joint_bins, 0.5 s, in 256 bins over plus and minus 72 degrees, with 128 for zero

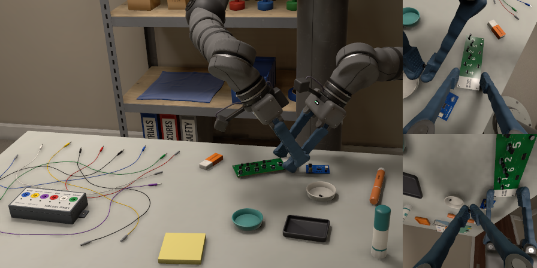R joints 58 7 -46 48 100 -97 -61, 659 1 62, -4 53 -85, -91 -37 -19, 2. L joints 34 14 -43 85 71 -79 -3, 590 -35 20, 27 -56 -78, -90 -43 0, 48. Camera 1670 95 644, -85 -26 -46, -25 97 -7

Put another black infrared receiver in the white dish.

128 121 125 123 109 149 121 4 128 128 128 128 128 128 128 79
